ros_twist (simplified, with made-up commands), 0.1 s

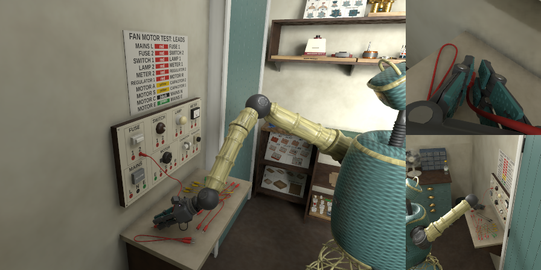R 912 157 823, 84 8 -54, 10 -99 0, 11. Base. Camera 617 921 1500, 15 -93 -34, -99 -17 2

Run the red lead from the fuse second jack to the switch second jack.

twist: {linear: {x: -0.129, y: -0.023, z: 0.206}, angular: {x: 0.04, y: -0.25, z: -0.16}}
gripper: {position: 0.000}
cmd_vel: {linear: {x: 0.000, y: 0.000}, angular: {z: 0.00}}
